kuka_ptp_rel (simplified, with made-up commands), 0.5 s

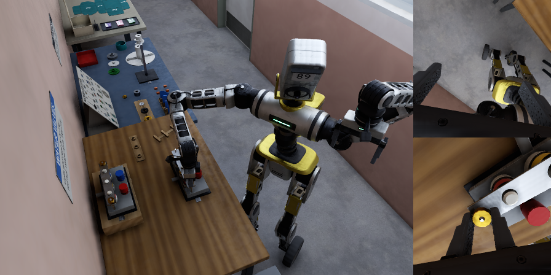R joints 78 59 -85 111 -98 87 -77, 412 -251 967, 0 0 -100, -78 -63 0, 25. L joints 9 143 26 93 -30 111 -156, 273 296 1380, 0 0 -100, 0 -100 0, 110. Torso joints 472. Base. Camera 1062 353 2097, -56 -44 -70, -59 80 -3

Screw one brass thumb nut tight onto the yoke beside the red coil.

R: PTP_REL {A1 -0.82, A2 0.08, A3 1.04, A4 0.07, A5 -0.23, A6 0.40, A7 59.58}
R: GRIP(16.6)
L: PTP_REL {A1 -0.01, A2 0.07, A3 0.05, A4 -0.18, A5 0.04, A6 0.14, A7 -0.04}
SET_torso({t1 -0.8})
